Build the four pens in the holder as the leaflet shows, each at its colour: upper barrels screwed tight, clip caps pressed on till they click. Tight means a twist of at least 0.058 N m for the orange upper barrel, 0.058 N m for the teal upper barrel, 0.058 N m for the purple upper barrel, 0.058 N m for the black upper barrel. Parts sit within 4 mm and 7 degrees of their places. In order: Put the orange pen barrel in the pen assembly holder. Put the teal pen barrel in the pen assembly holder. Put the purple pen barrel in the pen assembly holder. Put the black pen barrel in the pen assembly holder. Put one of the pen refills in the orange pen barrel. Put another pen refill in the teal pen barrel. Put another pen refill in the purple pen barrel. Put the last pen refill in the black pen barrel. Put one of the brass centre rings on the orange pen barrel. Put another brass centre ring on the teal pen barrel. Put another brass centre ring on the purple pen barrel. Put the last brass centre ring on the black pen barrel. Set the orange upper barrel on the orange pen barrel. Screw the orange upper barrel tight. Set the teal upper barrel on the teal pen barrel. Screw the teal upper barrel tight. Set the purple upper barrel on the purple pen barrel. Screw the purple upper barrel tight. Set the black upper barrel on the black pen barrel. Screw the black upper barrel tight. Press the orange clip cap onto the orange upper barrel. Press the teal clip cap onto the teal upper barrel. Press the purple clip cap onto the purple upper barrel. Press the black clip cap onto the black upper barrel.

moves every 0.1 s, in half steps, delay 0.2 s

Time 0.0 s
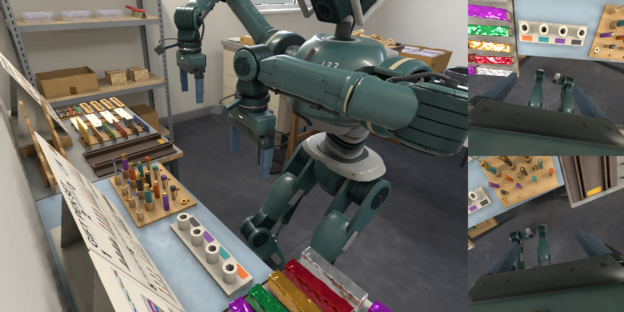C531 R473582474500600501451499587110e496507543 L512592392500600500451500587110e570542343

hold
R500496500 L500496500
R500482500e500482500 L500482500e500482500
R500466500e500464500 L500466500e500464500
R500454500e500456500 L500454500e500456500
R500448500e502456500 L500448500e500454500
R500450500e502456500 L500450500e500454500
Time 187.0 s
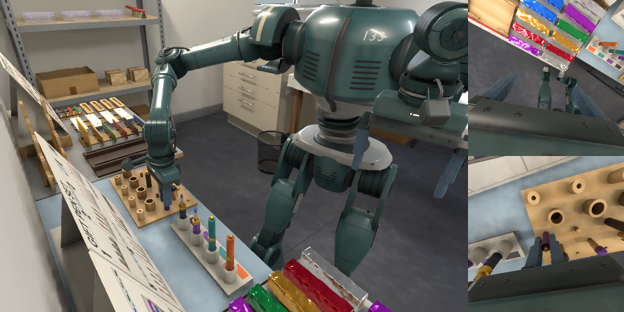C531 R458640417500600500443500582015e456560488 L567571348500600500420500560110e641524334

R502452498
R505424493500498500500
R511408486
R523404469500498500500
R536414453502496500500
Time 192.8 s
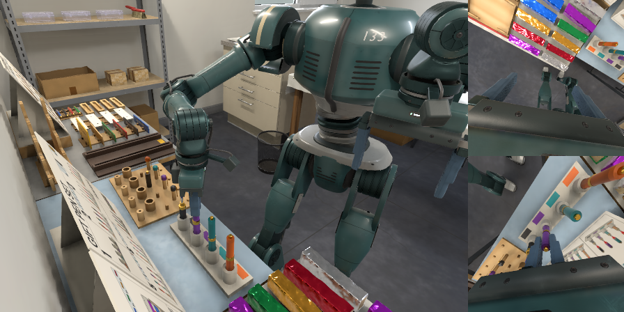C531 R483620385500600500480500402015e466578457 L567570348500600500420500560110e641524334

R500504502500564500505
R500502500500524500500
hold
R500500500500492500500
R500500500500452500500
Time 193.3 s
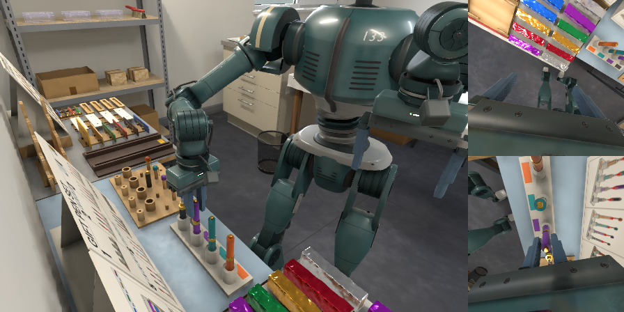C531 R483620385500600500427500431020e468582457 L567571348500600500420500560110e641524334

R500500500500412500500
R500498500500394500500
R500500500500390502500
R500500500500388502500
R500500500500388500500
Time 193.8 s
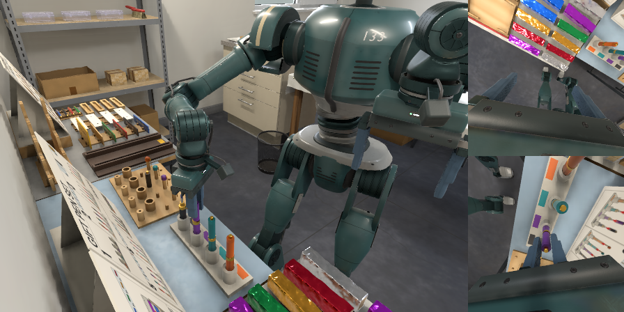C531 R483620385500600500484500401020e465577457 L567571348500600500420500560110e641524334

R500500500500390500500
R500500500500390500500
R500498500500390500500
R500500500500390500500
R500500500500388500500
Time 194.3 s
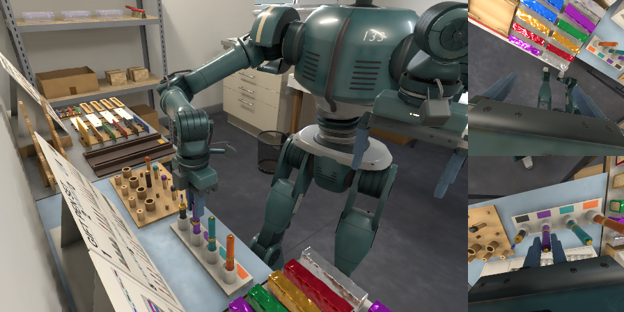C531 R483620385500600500578500437020e462571457 L567571348500600500420500560110e641524334

R500500502500390500500
R498498500500390500500
R500500500500390500500
R500500498500390500500
R500500500500388500500
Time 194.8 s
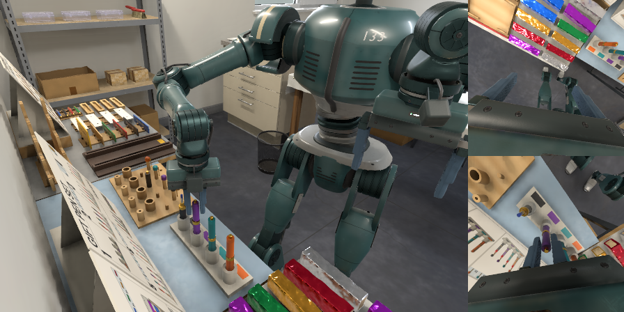C531 R483620385500600500593500536020e460566457 L567571348500600500420500560110e641524334

R500500500500390500500
R500500500500390500500
R500500500500388502500
R500500500500388500500
R500500500502390500500
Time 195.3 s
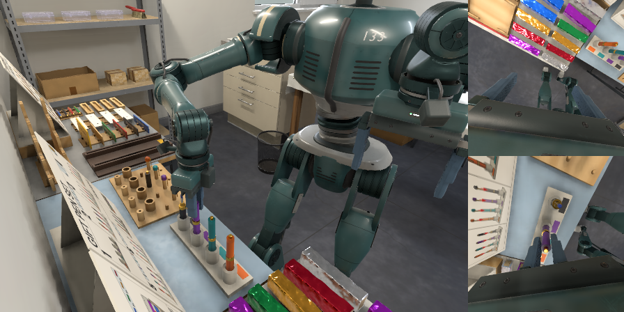C531 R483620385500600500515500599020e459562456 L567571348500600500420500560110e641524334

R498500500502390500500
R500500500500390500500
R500500500500390500500
R500500500500390500500
R500498500500396500500
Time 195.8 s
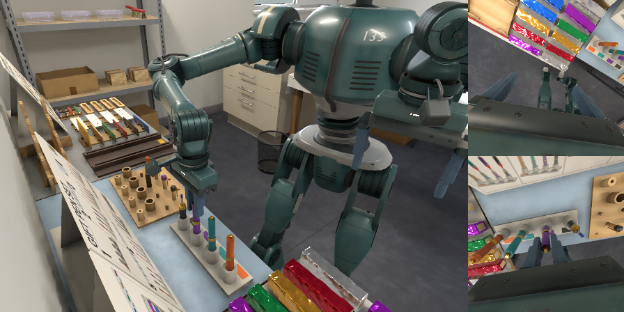C531 R483620385500600500422500563020e458559456 L567571348500600500420500560110e641524334

R500500500500436500500
R500500500500478500500
hold
R500500500500500500488
hold
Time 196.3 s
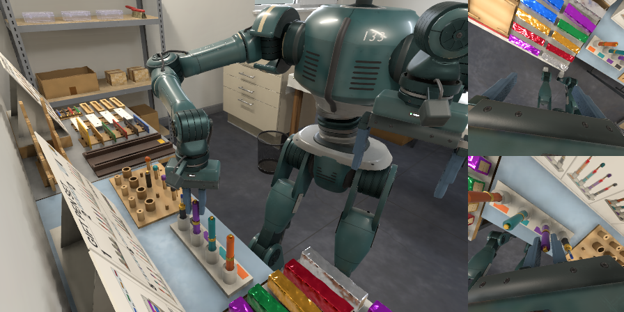C531 R483620385500600500400500507020e458557455 L567571348500600500420500560110e641524334

hold
hold
hold
hold
R500500500500548500500
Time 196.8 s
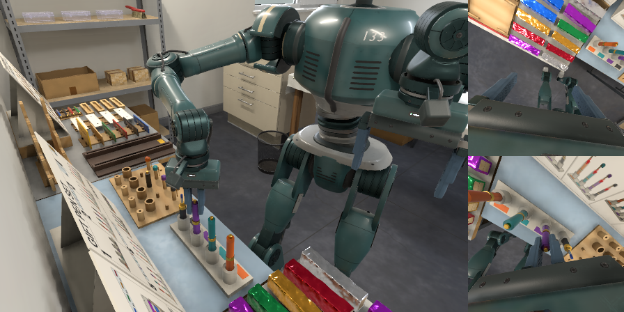C531 R483620385500600500400500507015e458557455 L567571348500600500420500560110e641524334

R500500500500594500500
R500500500500610500500
R500500500500608500500
R500500500500610500500
R500500500500612500500
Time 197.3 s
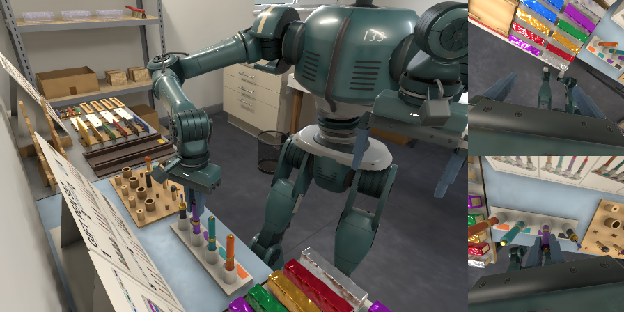C531 R483620385500600500425500567015e458560456 L567571348500600500420500560110e641524334

R500500500500612500500
R500500500500612500500
R500500500500610500500
R500500500500612500500
R500500500498612500500
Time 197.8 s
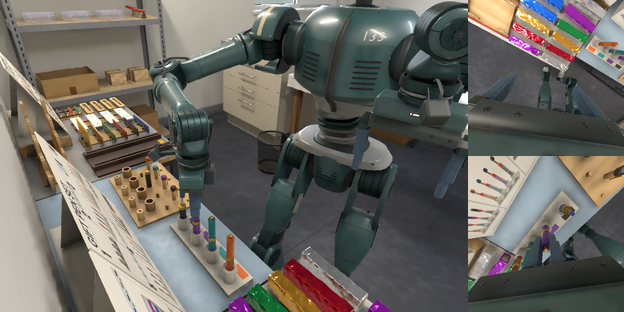C531 R483620385500600500520500598015e459563456 L567571348500600500420500560110e641524334

R500500500500610500500
R500500500500610500500
R500500500500610502500
R500500500500610502500
R500500500500610500500
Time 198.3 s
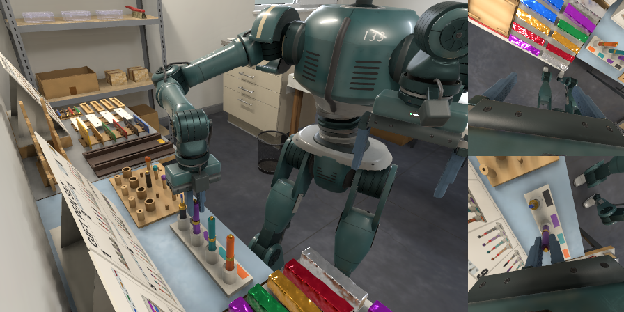C531 R483620385500600500595500531015e461567457 L567571348500600500420500560110e641524334

R500500500500612500500
R500500500500610500500
R500500500500612500500
R500500500500612500500
R500500500500612500500
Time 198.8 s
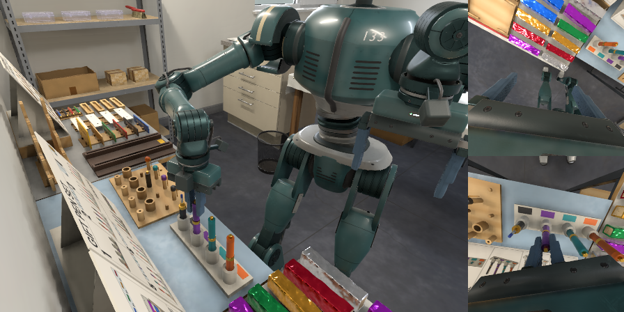C531 R483620385500600500575500434015e463572457 L567571348500600500420500560110e641524334

R500500500500612500500
R500500500500612500500
R500500500500610500500
R500500500500610500500
R500500500500602500514
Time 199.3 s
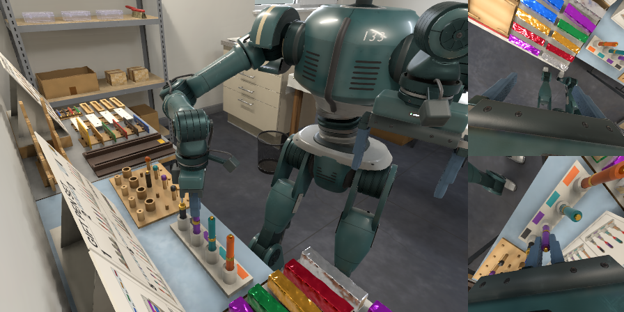C531 R483620385500600500479500402015e466578457 L567571348500600500420500560110e641524334

R500500500500564500505
R500502500500522500500
R500500500
R500500500500492500500
R500500500500454500500
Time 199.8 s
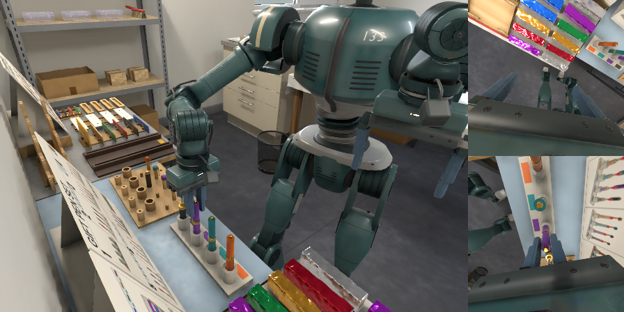C531 R483620385500600500427500431020e468581457 L567571348500600500420500560110e641524334

R500500500500412500500
R500500500500392500500
R500500500500390500500
R500500500500390500500
R500498500500390500500
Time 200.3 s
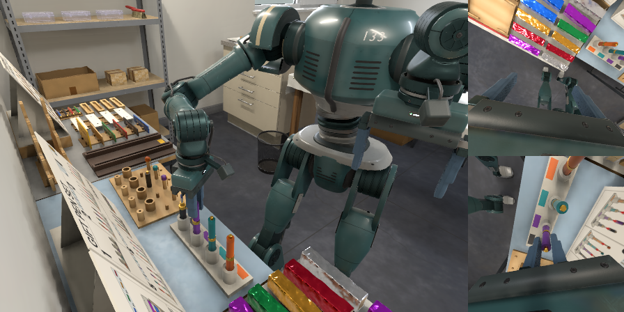C531 R483620385500600500485500401020e465576457 L567571348500600500420500560110e641524334

R500498500500390500500
R500500500500390500500
R500500500500388500500
R500500500500388500500
R500500500500388500500
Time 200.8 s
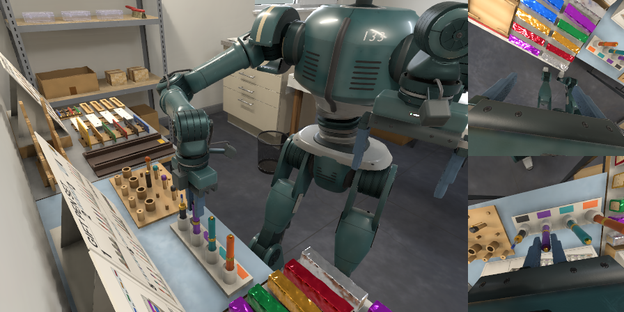C531 R483620385500600500578500437020e462570457 L567571348500600500420500560110e641524334

R498500500500388500500
R500500500500390500500
R500500500500388500500
R500500500500388500500
R500500500500388500500
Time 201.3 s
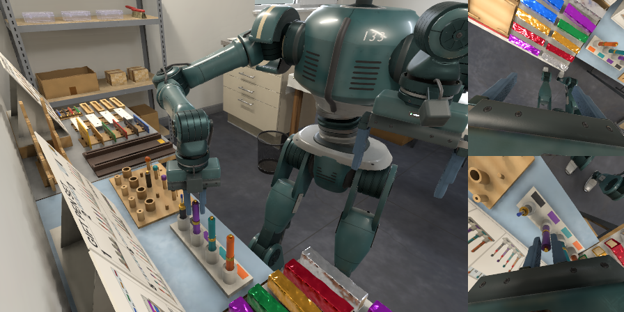C531 R483620385500600500593500536020e460566456 L567571348500600500420500560110e641524334

R500500500500390500500
R500498500500390500500
R500500500500388500500
R500500500500390500500
R500500500500390500500
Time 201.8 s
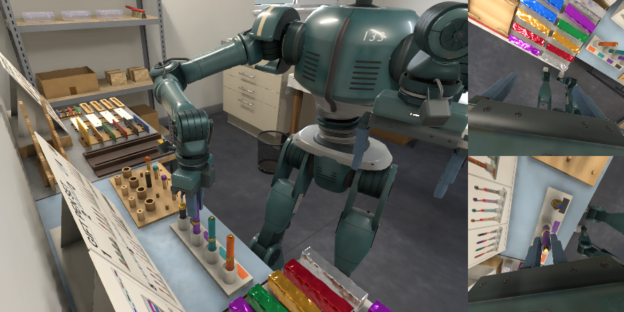C531 R483620385500600500515500599020e459562456 L567571348500600500420500560110e641524334

R500500500502388500500
R500500500502390500500
R500500500500390500500
R498498500500388500500
R500500500500398500500
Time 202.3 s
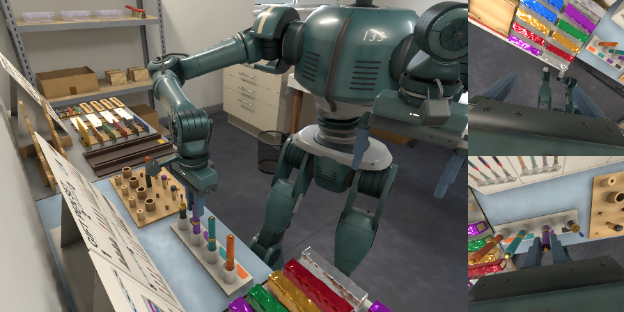C531 R483620385500600500422500563020e458558455 L567571348500600500420500560110e641524334

R500500500500436500500
R500500500500478500500
hold
R500500500500500500488
hold
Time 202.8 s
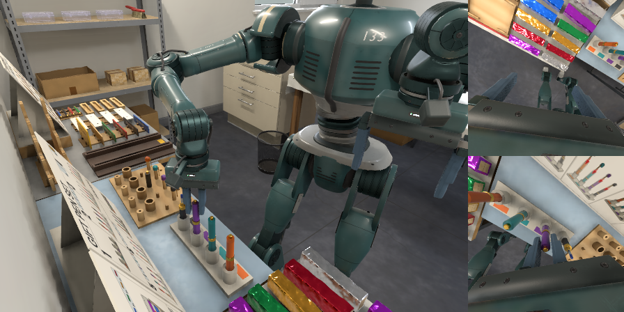C531 R483620385500600500400500507020e458557455 L567571348500600500420500560110e641524334

hold
hold
hold
hold
R500500500500546500500
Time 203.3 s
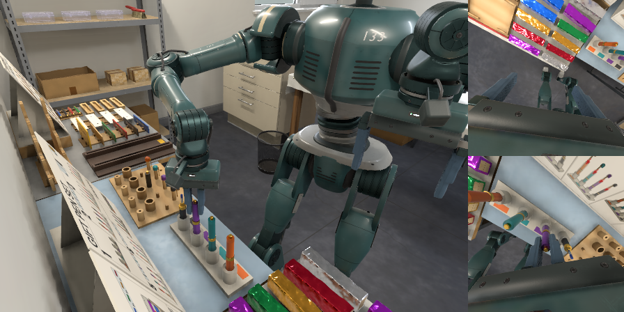C531 R483620385500600500400500507015e458557455 L567571348500600500420500560110e641524334

R500500500500594500500
R500500500500612500500
R500500500500610500500
R500500500500610500500
R500500500500612500500
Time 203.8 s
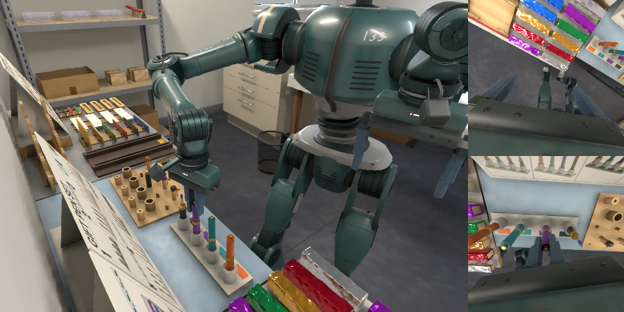C531 R483620385500600500432500574015e458559455 L567571348500600500420500560110e641524334

R500500500498612500500
R500500500498610500500
R500500500500610500500
R500500500500612500500
R500500500500612500500
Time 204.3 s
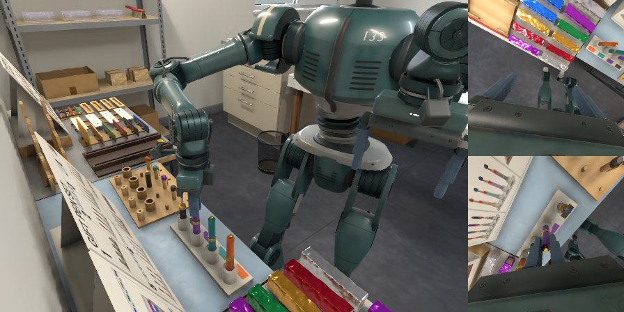C531 R483620385500600500530500595015e459563456 L567571348500600500420500560110e641524334

R500500500498610500500
R500500500500610502500
R500500500500610500500
R500500500500610500500
R500500500500610500500
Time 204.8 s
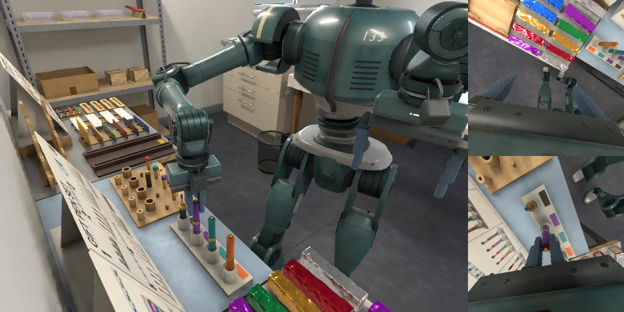C531 R483620385500600500598500520015e460567457 L567571348500600500420500560110e641524334

R500500500500610502500
R500500500500610502500
R498500500500610500500
R498500500500612500500
R500500500500612500500
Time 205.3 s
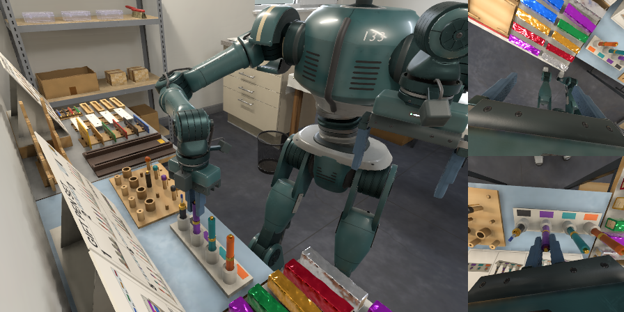C531 R483620385500600500568500426015e462572457 L567571348500600500420500560110e641524334

R500500500500610500500
R500500500500610500500
R500500500500612500500
R500500500500612500500
R500500500500602500514
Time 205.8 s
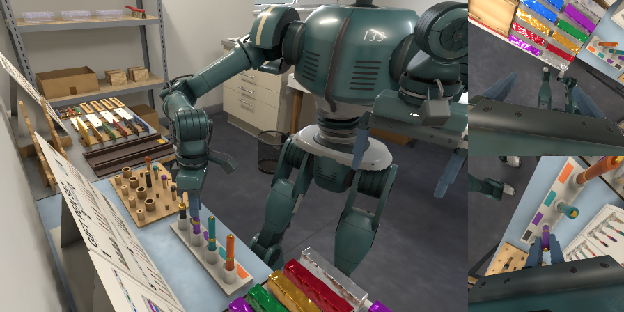C531 R483620385500600500469500405015e465578457 L567571348500600500420500560110e641524334

R500500500500562500505
R500502500500522500500
hold
R500500500
hold
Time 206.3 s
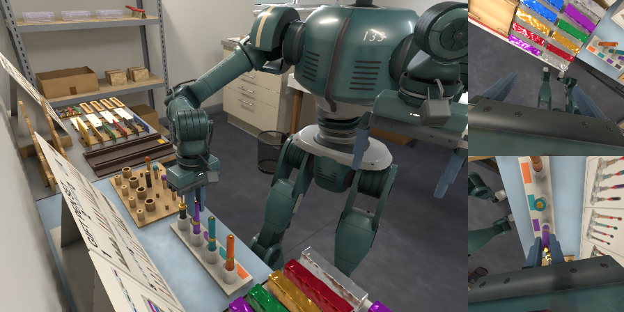C531 R483620385500600500427500431020e467581457 L567571348500600500420500560110e641524334

R500500500500492500500
R500500500500454500500
R500500500500412500500
R500500500502394500500
R500500500500388500500
